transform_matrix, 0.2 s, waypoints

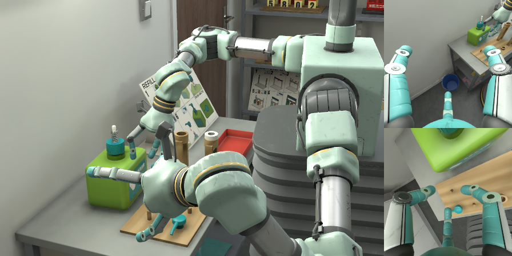R 509 -9 179, 31 14 -94, -86 -39 -34, 58, tips 0 -37 146, 32 19 147, -32 18 147. L 370 479 372, 73 -54 -42, -44 -84 31, 142, tips 0 82 147, 71 -41 147, -71 -41 147. Base. Camera 104 1199 813, 20 -90 -40, -98 -22 -1
right matrix: 0.410 -0.859 0.305 0.509 -0.912 -0.386 0.138 -0.009 -0.001 -0.335 -0.942 0.179; gripper: 0.058; thumb: 0.000 -0.037 0.146; index: 0.032 0.019 0.147; middle: -0.032 0.018 0.147
left matrix: 0.519 -0.437 0.735 0.370 0.049 -0.843 -0.535 0.479 0.854 0.314 -0.416 0.372; gripper: 0.142; thumb: 0.000 0.082 0.147; index: 0.071 -0.041 0.147; middle: -0.071 -0.041 0.147
base: 0.000 0.000 0.000

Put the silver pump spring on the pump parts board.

right matrix: 0.407 -0.871 0.274 0.554 -0.913 -0.397 0.094 -0.037 0.027 -0.289 -0.957 0.219; index: 0.031 0.018 0.146; middle: -0.032 0.018 0.146
left matrix: 0.519 -0.436 0.735 0.370 0.048 -0.844 -0.535 0.478 0.853 0.313 -0.417 0.372
